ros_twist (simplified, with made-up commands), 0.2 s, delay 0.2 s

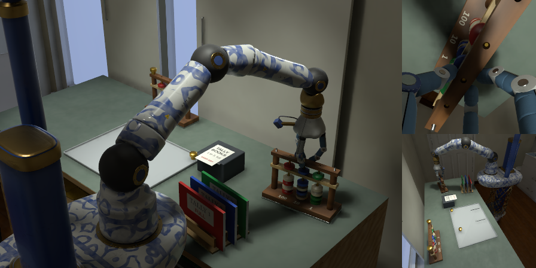R 639 -112 159, -1 1 -100, 99 13 0, 22, tips 0 -24 147, 14 10 145, -11 10 145. Base. Camera -580 -876 1029, 62 61 -49, 70 -72 -1

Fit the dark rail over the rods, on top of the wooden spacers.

twist: {linear: {x: 0.000, y: 0.000, z: 0.000}, angular: {x: -0.01, y: -0.02, z: -0.02}}
gripper: {position: 0.024}
thumb: {thumb_x: 0.000, thumb_y: -0.022, thumb_z: 0.004}
index: {index_x: 0.012, index_y: 0.011, index_z: 0.002}
middle: {middle_x: -0.010, middle_y: 0.015, middle_z: 0.003}
cmd_vel: {linear: {x: 0.000, y: 0.000}, angular: {z: 0.00}}
